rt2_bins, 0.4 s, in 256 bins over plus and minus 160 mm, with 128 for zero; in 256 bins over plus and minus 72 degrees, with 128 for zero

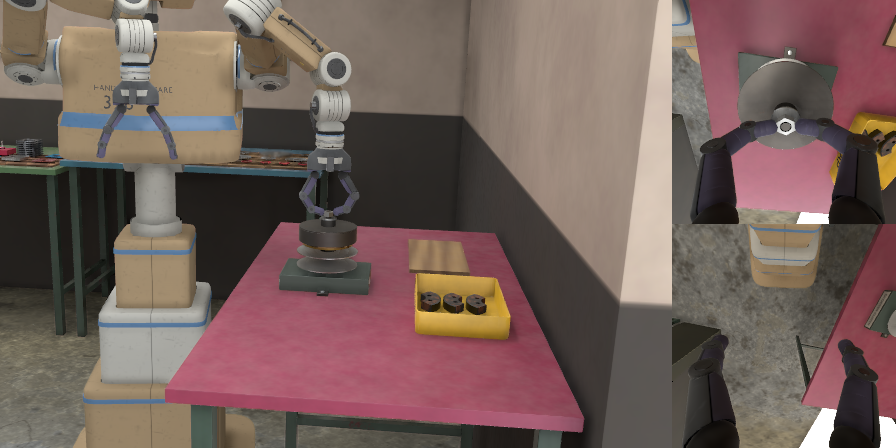R 284 7 280, 0 0 -100, 0 100 0, 126, tips 0 -74 146, 0 74 147. L 305 407 153, 0 0 -100, 0 100 0, 18, tips 0 20 130, 0 -14 131. Base. Camera 1871 270 513, -97 10 -23, 9 100 3

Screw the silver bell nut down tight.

0 128 128 128 128 128 128 0 128 128 128 128 128 128 128 128 128 128 128 82 255 128 120 123 128 141 120 128 128 128
